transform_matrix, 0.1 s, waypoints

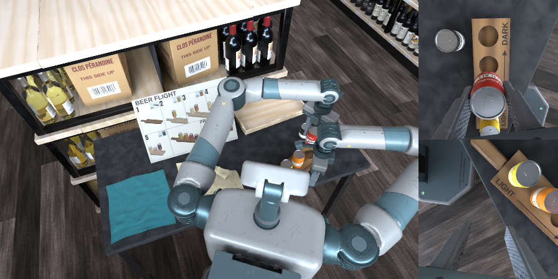R 400 -142 143, 0 0 -100, 100 -2 0, 58. L 576 -120 165, -1 1 -100, -47 -88 0, 50. Base. Camera -277 -1 1205, 56 23 -80, 29 -95 -7
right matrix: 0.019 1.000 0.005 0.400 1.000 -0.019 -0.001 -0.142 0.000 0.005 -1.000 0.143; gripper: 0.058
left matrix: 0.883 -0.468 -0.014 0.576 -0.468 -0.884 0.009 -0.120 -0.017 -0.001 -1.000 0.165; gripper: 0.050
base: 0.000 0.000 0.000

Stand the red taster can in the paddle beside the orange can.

right matrix: 0.014 1.000 0.003 0.400 1.000 -0.014 -0.004 -0.141 -0.004 0.003 -1.000 0.143
left matrix: 0.884 -0.468 -0.004 0.586 -0.468 -0.884 0.004 -0.131 -0.005 -0.002 -1.000 0.160; gripper: 0.045
base: 0.000 0.000 -0.001
